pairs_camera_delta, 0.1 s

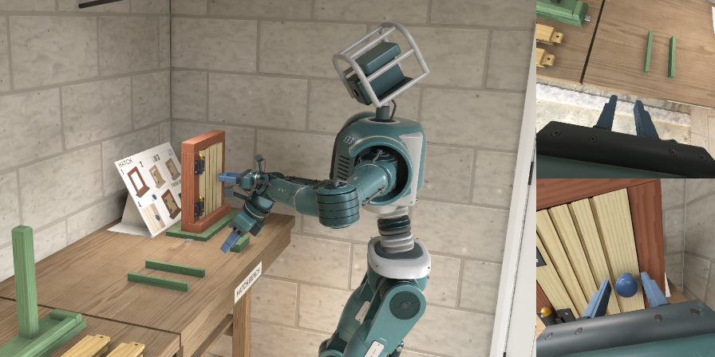R -167 -8 2453, -95 -10 29, 31 -27 91, 52. L -105 177 1690, -54 74 41, 35 -24 90, 30. Base. Camera 804, 4 -97 -25

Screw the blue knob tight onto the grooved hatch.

R: position x=+0 y=+0 z=+0 rotation rx=+27.5 ry=+3.0 rz=-8.1 | L: position x=+0 y=+0 z=+0 | base forward=+0 left=+0 turn_left=+0.0
